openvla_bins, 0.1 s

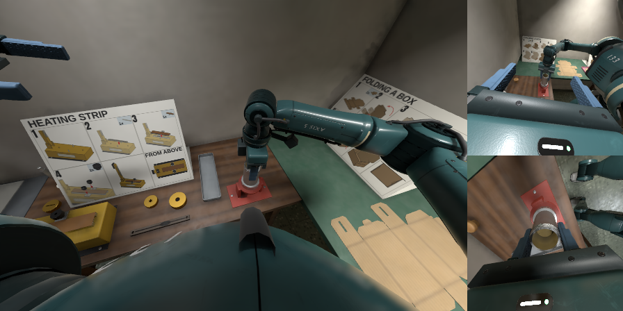R 55 42 478, 0 67 74, 2 74 -67, 49. L -288 -128 230, 97 -4 26, 19 79 -58, 110. Base. Head 6 48. Camera 524, 0 -67 -74

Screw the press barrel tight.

128 128 128 129 128 128 148 128 128 128 128 128 128 255 128 128 128 128 128
